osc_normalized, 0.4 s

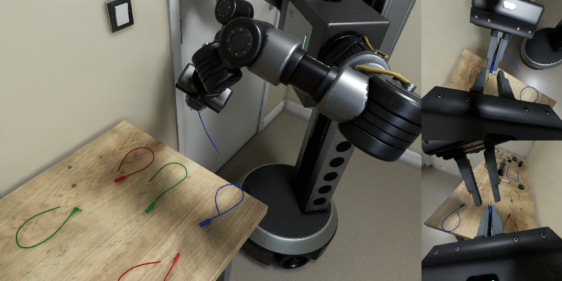R 479 260 221, 56 70 -44, 82 -38 43, 5. L 478 289 248, 13 -60 -79, -82 38 -43, 25. Camera 531 904 698, -11 -72 -68, -99 13 2

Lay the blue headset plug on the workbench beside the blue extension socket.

[0.000, 0.000, 0.000, 0.000, 0.000, 0.000, 0.99, 0.006, -0.017, -0.021, 0.000, 0.000, -0.014, 0.65]
